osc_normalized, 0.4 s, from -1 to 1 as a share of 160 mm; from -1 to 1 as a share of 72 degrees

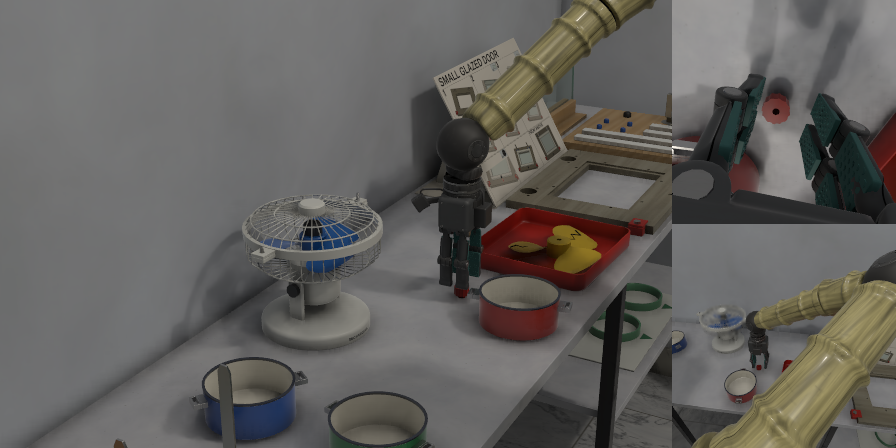R 643 -348 46, 0 -1 -100, -16 -99 1, 44. Camera 294 1286 822, 31 -87 -38, -95 -32 -2

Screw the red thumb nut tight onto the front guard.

[-0.005, -0.001, -0.061, 0.000, 0.000, 0.000, 0.22]
